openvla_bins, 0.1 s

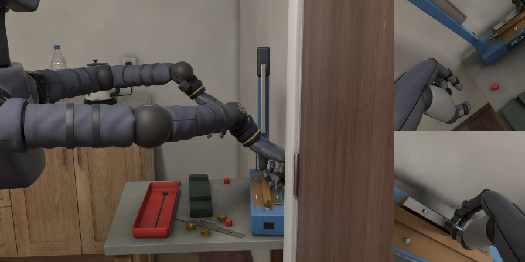R 212 141 1266, 7 97 23, 99 -4 -13, 6, tips 16 37 124, 23 58 125, 6 59 124, -11 43 56, -22 42 51. L 60 9 1505, 2 97 24, -99 0 11, 12, tips 15 -28 124, 16 -66 125, 6 -44 74, -10 -40 66, -21 -39 60. Base. Camera 525, -2 -97 -24

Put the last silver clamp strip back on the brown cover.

124 122 124 128 122 127 20 128 127 128 128 128 128 128 128 128 128 128 129 128 128 128 128 128 128 128 128 128 32 128 128 128 128 128 128 128 128 128 128 128 128 128 128 128 128 128 128
